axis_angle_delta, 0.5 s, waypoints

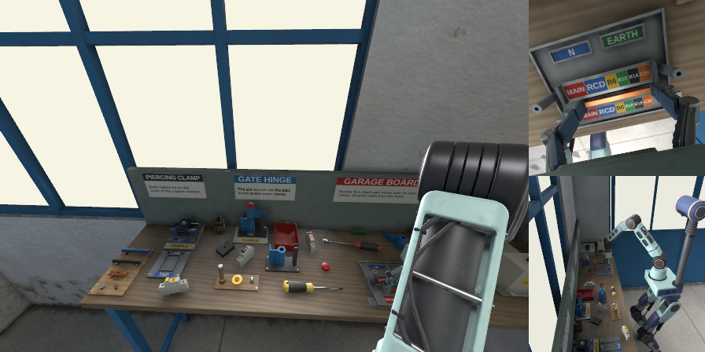R 383 -347 878, 0 0 -100, -6 -100 0, 119. Base. Camera 11 133 1505, 89 -2 -47, -2 -100 0

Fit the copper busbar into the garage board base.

position: 0.0 0.0 -0.1; gripper: 13.4
